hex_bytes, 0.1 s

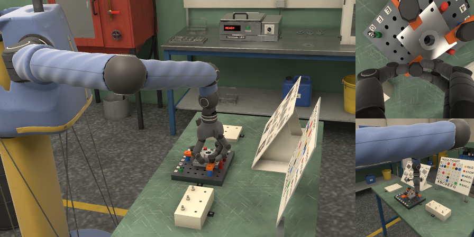R 79 872 1483, 1 100 0, 88 0 48, 20, tips 0 -22 158, 15 20 159, -15 20 159. Base. Camera 945, -3 42 91, 100 6 0

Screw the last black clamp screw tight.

800800800800800800F578007B383380083381A80084D826800800800
